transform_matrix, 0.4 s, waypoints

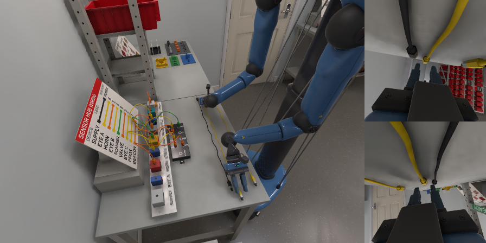R 344 -304 38, 0 -82 -57, 100 0 0, 28. L 340 352 37, -2 82 -57, -100 -2 0, 28. Base. Camera 598 640 814, -7 -70 -71, -98 17 -7
right matrix: -0.003 1.000 0.001 0.344 0.573 0.002 -0.820 -0.304 -0.820 -0.002 -0.573 0.038; gripper: 0.028
left matrix: 0.010 -1.000 -0.017 0.340 -0.575 -0.020 0.818 0.352 -0.818 0.001 -0.575 0.037; gripper: 0.028
base: 0.000 0.000 0.000

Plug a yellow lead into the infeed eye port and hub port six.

right matrix: -0.003 1.000 -0.003 0.346 0.574 -0.001 -0.819 -0.303 -0.819 -0.004 -0.574 0.018
left matrix: 0.015 -1.000 -0.025 0.342 -0.575 -0.029 0.818 0.352 -0.818 0.002 -0.575 0.017
